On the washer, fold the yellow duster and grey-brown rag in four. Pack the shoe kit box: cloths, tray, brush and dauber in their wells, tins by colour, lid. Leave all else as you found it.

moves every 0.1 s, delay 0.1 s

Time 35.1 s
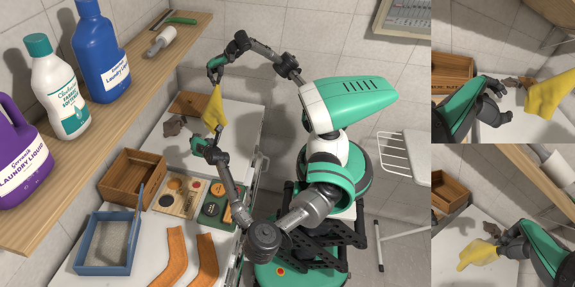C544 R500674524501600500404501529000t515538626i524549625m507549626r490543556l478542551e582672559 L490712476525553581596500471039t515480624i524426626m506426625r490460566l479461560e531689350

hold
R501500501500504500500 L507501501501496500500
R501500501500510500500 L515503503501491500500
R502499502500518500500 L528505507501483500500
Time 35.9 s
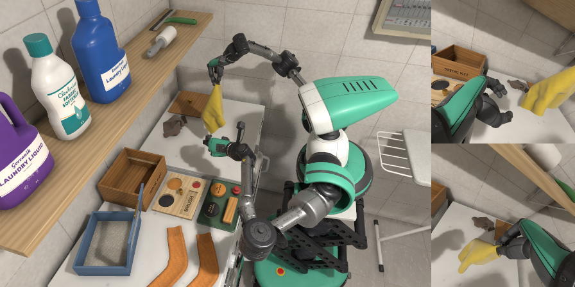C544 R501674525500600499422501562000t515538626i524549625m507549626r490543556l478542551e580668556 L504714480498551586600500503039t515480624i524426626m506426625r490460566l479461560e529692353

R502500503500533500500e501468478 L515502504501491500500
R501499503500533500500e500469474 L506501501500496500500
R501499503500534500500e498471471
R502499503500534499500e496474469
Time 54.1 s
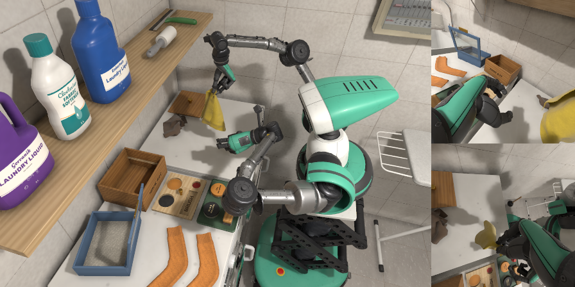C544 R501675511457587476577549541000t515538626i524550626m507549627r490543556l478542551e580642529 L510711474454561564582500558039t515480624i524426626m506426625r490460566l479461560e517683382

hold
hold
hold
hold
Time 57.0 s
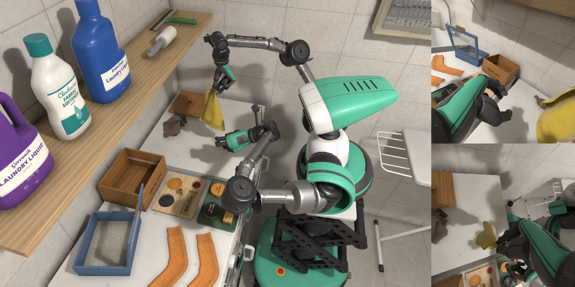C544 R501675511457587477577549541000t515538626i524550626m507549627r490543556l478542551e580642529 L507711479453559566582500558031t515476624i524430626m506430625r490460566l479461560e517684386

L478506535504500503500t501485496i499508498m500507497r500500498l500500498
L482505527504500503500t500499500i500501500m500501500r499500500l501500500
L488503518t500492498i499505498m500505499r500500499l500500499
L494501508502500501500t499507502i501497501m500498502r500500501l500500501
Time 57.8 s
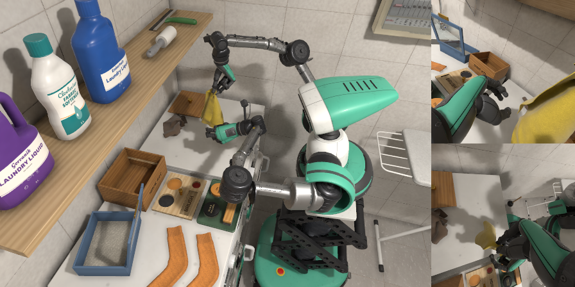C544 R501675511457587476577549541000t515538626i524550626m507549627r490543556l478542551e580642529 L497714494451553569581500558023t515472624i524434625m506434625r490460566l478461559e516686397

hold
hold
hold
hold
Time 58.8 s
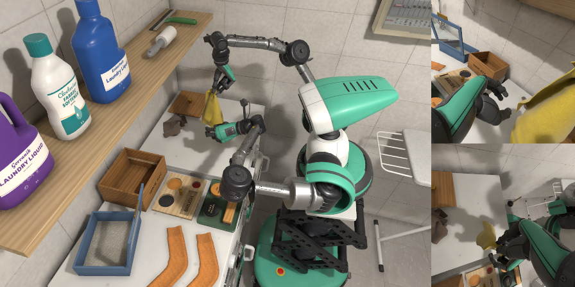C544 R501675511457587477577549541000t515538626i524550626m507549627r490543556l478542551e580642529 L497714497451553569581500558024t515473624i524434625m506434625r490460566l478461559e516686399

L492502519
L489501515e500508511
L487500510e499513506
L488501507e499512504
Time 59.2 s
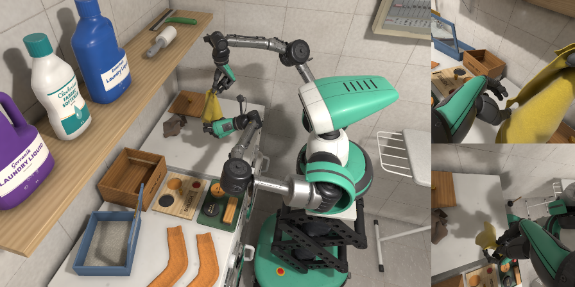C544 R501676512457587476577549541000t515538626i524550626m507549627r490543556l478542551e580642529 L494715505451553569581500558024t515473624i524434625m506434625r490460566l478461559e516687405

L491500504
L495500502
hold
L500500500
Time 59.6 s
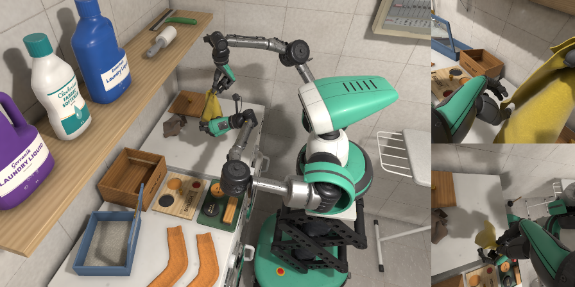C544 R501676511457587476577549541000t515538626i524550626m507549627r490543556l478542551e580642529 L490716507451553569581500558024t515473624i524434625m506434625r490460566l478461559e516690406

hold
hold
hold
hold
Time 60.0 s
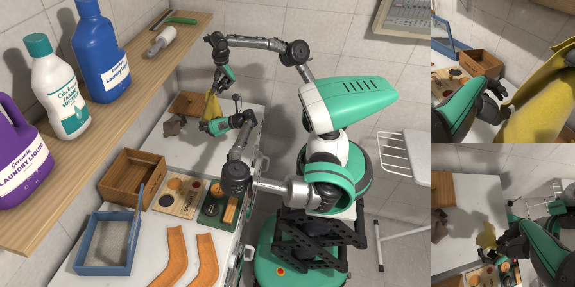C544 R501675511457587476577549541000t515538626i524550626m507549627r490543556l478542551e580642529 L490716507451553569581500558024t515473624i524434625m506434625r490460566l478461559e516691406

hold
hold
hold
hold
hold
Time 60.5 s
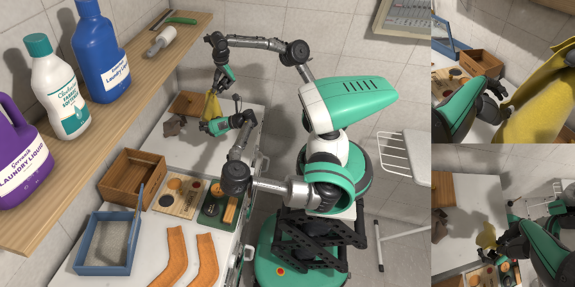C544 R501675511457587476577549541000t515538626i524550626m507549627r490543556l478542551e580642529 L490716507451553569581500558024t515473624i524434625m506434625r490460566l478461559e516691406

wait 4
Lt500497500i500504500m500504500
Lt500495500i500505500m500505500
Lt500495500i500506500m500505500
Lt500496500i500506500m500505500
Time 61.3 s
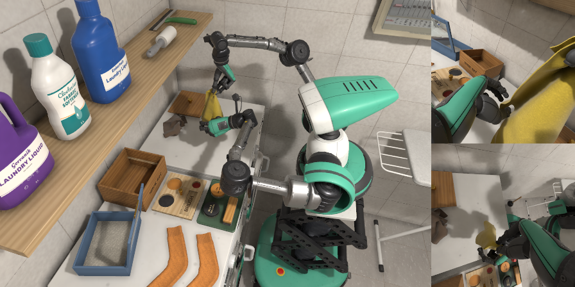C544 R501675511457587476577549541000t515538626i524550626m507549627r490543556l478542551e580642529 L490716507451553569581500558017t515470624i524437626m506438625r490460566l478461559e516691406

Lt500496500i500506500m500505500
Lt500496500i500506500m500505500
Lt500496500i500506500m500505500
Lt500496500i499506500m501505500
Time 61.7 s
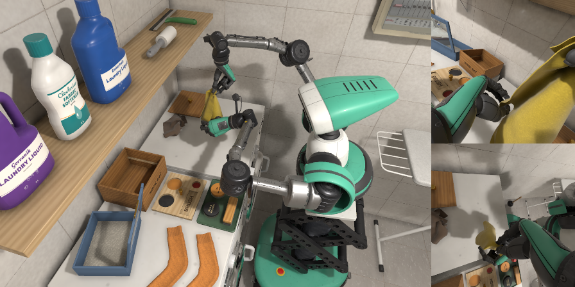C544 R501675511457587476577549541000t515538626i524550626m507549627r490543556l478542551e580642529 L490716507451553569581500558006t515465624i524444626m506443626r490460566l478461559e516691406

Lt500496500m500505500
Lt500496500i500507498m500506499
Lt500495500m500506499
Lt500494500
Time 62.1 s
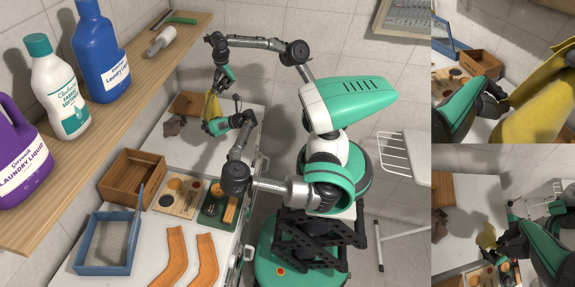C544 R501675511457587476577549541000t515538626i524550626m507549627r490543556l478542551e580642529 L490716507451553569581500558000t515463625i524450625m506449626r490460566l478461559e516691406

Lt500492499
Lt501493498i498501500
Lt501487496i497504499m499507497r500500498l501500498
Lt502482493i497507497m498510495r500500497
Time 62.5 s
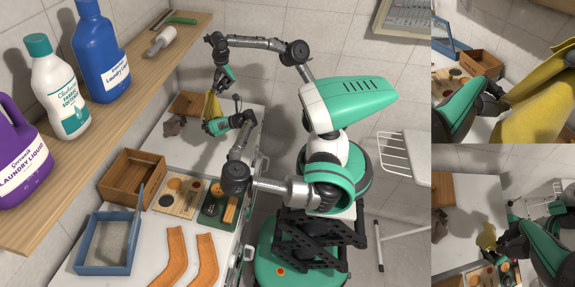C544 R501676511457587476577549541000t515538626i524550626m507549627r490543556l478542551e580642529 L490716507451553569581500558000t514462626i525451625m507449627r490460566l478461559e516690406

Li497508497l501500497
Lr500500497
Lr500500497l501500497
hold
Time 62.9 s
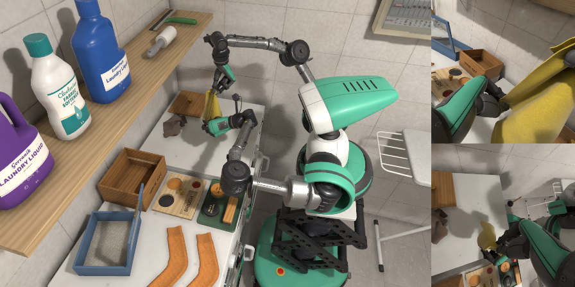C544 R501676511457587476577549541000t515538626i524550626m507549627r490543556l478542551e580642529 L490716507451553569581500558000t514461625i523452625m505451626r490460562l479461556e516690406

Lr500500497l500500498
Ll500500498
Lr500499497l500500498
Ll500499498
Lr500499498
Lr500499498
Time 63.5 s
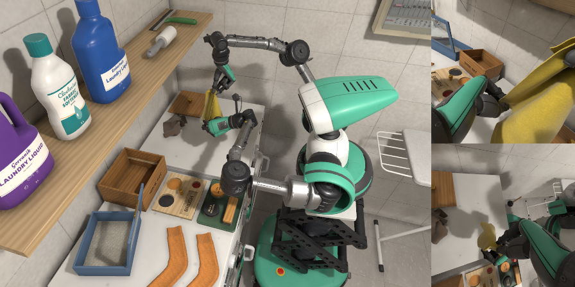C544 R501676511457587476577549541000t515538626i524550626m507549627r490543556l478542551e580642529 L490716507451553569581500558000t514461625i523452625m505451626r490460558l479461553e516690406

Ll500499499
R501499500500499500500 Lr499499499
R502501502501495501500 L501499498498502500500r499498499l500499499
R503503504503490502500 L502498495496504499500
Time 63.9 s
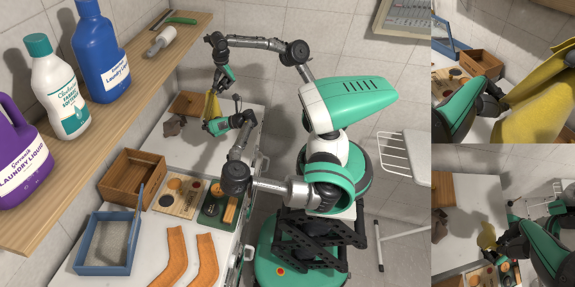C544 R501676511457587476577549542000t515538626i524550626m507549627r490543556l478542551e580642529 L490716507451553569581500558000t514461625i523452625m505451626r490459556l478459551e516690406

R506507507505482503500 L504496491493507499500l500499500
R508509508507475503500 L505494488491510499500
R510511510508471504500e517504525 L506493486489512498500
R510511511509469505500 L506493486488512498500
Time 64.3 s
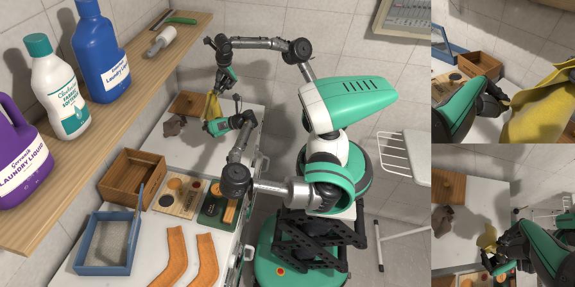C544 R503678514460587472564548560000t515538626i524550626m507549627r490543556l478542551e585642534 L491715504458559569586504550000t514461625i523452625m505451626r490457556l478458551e515689401

R510512512509468505500 L506493486488512498500
R510512512510467505500e517514530 L506493486488512498500
R510512511509468505500 L506493486488513498500
R510513510509468504500e515521531 L507493487488513498500t503482494e504488481
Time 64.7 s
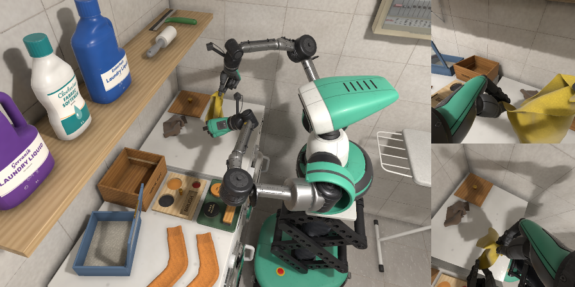C544 R507683518468589467527542587000t515538626i524550626m507549627r490543556l478542551e592645545 L494713498470571564594508534000t514461625i523452625m505451626r490457556l478458551e516685392

R509513508509468504500e515522528 L507492489488513498500
R507513506509468505500 L507492491488512498500
R506514505509468505500e514524524 L507492493488512497500
R506514504509468505500e513526523 L507490494488512497500
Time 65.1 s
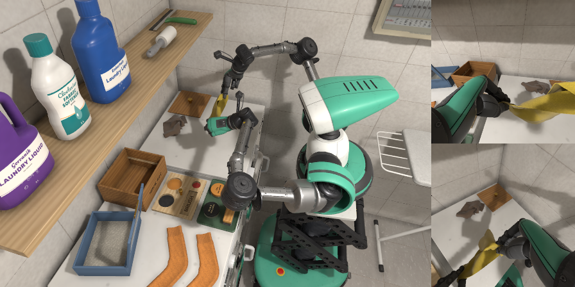C544 R511689521478591466484531594000t515538626i524550626m507549627r490543556l478542551e598654556 L497710493483582555598510516000t514460625i523451625m505451626r490457556l478458551e517681386

R506514504509468504500 L507490494488513498500
R506514503509468505500 L508491494488513498500
R506513503509468505500 L508490494488513498500
R506514503509468505500 L508491494488512498500
